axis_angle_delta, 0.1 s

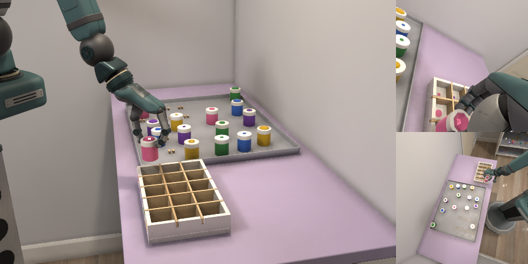R 149 -423 116, 1 0 -100, 16 -99 0, 33, tips 14 21 124, 21 68 126, 4 70 125. Base. Camera -596 -1022 504, 79 49 -37, 52 -85 -2

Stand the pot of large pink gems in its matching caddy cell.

position: -1.6 -0.8 -1.2; rotation: -0.17 0.13 -0.98 1.9; gripper: 1.8; thumb: 0.1 1.3 -0.3; index: 0.0 -0.8 -0.2; middle: 0.0 -0.4 -0.1
base: 0.0 0.0 0.0
